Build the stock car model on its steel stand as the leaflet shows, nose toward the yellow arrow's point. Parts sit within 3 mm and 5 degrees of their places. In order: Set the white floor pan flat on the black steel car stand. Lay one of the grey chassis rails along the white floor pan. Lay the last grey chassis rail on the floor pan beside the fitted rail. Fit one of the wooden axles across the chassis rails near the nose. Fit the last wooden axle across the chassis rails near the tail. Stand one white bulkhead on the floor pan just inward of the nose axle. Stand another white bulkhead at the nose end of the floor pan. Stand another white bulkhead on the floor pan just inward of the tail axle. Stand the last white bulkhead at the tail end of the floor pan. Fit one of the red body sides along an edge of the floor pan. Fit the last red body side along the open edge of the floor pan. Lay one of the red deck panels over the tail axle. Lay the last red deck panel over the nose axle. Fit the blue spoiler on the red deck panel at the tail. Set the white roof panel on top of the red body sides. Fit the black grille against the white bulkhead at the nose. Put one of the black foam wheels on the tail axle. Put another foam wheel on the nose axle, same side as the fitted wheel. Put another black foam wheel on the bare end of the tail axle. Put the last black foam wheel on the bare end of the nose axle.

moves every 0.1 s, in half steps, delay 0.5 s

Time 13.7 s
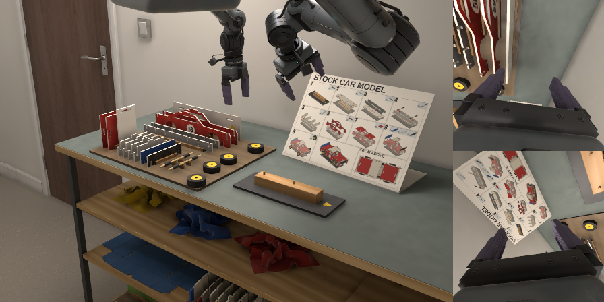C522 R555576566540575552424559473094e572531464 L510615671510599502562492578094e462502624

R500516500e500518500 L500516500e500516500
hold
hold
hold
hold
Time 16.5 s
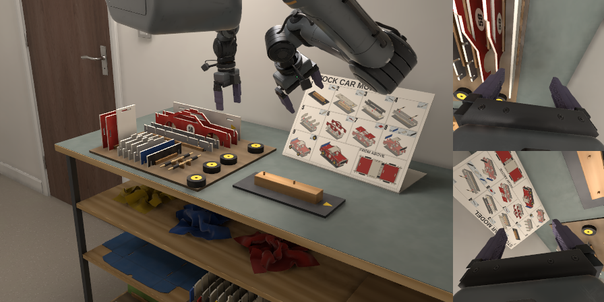C522 R555584566540575552424559473094e572540464 L497620674505600502562496579080e453506626

hold
L501500502
hold
hold
hold
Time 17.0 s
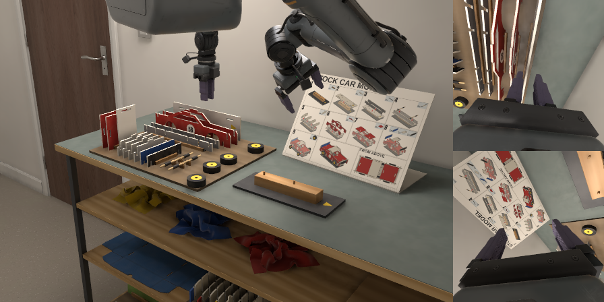C522 R555584565540575552424559473094e572540464 L481618678500600500562500579024e449506626

L502518499
L502536499500498500500
L501546497
L499544498498500501500
L499540498
L500534500
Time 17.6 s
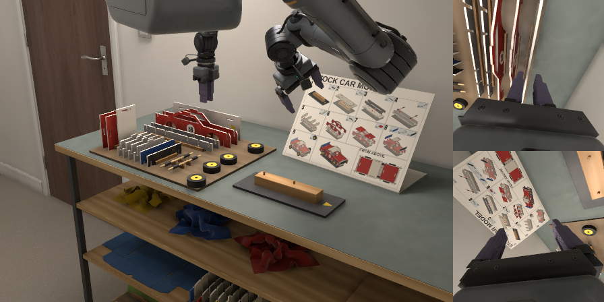C522 R555584566540575552424559473094e572540464 L481619678500600500562500579024e450507626

L500520500
hold
L501500502
L500500500500500500477
hold
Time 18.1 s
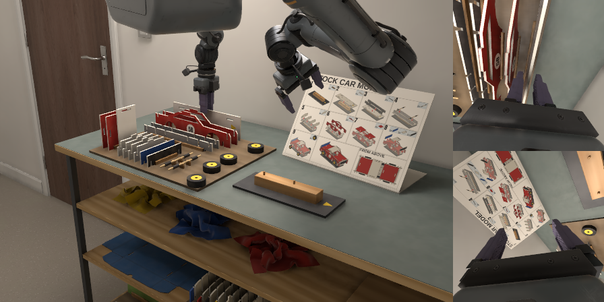C522 R555584566540575552424559473094e572540464 L481630678499600499561501579024e457516623

hold
hold
hold
hold
hold
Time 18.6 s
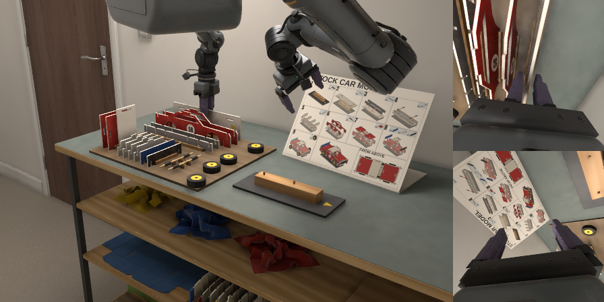C522 R555584566540575552424559473094e572540464 L481632678499600499561501579024e458516623

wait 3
R482500495499492498500 L500474500
R463502490497482495500 L500444500
R448502488496474493500 L497418502
R440502484493470493500 L499406498
R434502482492468491500 L501402487496498500500e454438510
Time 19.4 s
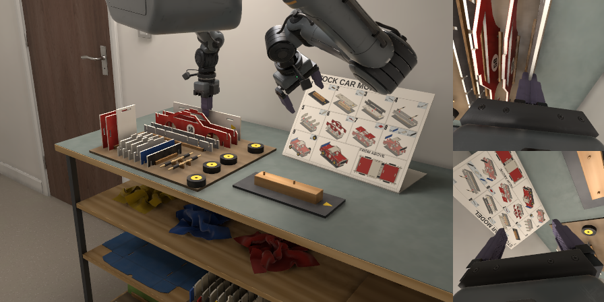C522 R555584566540575552424559473094e572540464 L481632678499600499561501579004e458516623

R430504483492468491500 L502408470492494503500
R434504482493468493500e498492515 L505430440485492507500
R433504481493466493500 L506456411479490508500
R435504480494466490500 L509476395475486509500
R431504480492468491500 L509488390473484510500
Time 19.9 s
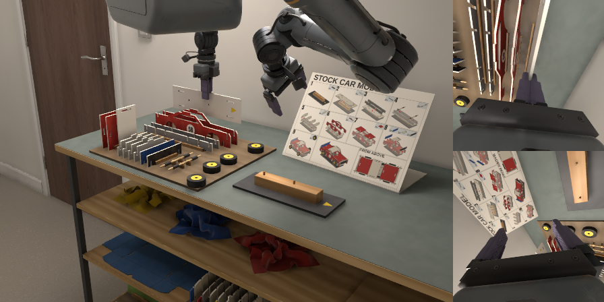C522 R540585562531576557437562452094e572540465 L481610677499600499561502579004e445501627

R432502482493468493500 L510494389473486510500
R433504481493466493500 L509496388473486510500
R435504480493468493500 L509496388473484510500
R439504482493470493500e480498529 L511494389473484510500
R451504486496476493500e483494525 L511494389472484508500
